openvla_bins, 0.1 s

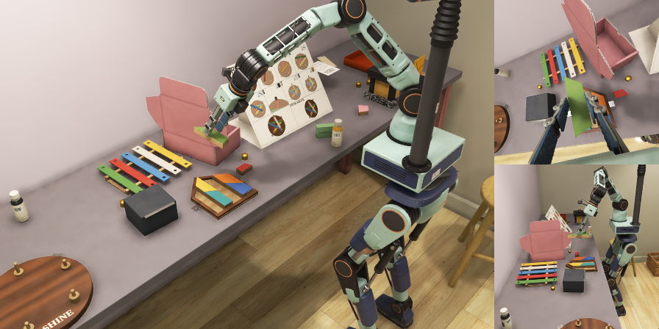R -102 -117 1644, -42 57 70, 70 -29 65, 38. Base. Camera 1124, -2 -81 -59

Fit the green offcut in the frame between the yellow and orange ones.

128 143 139 128 128 128 0 128 128 128
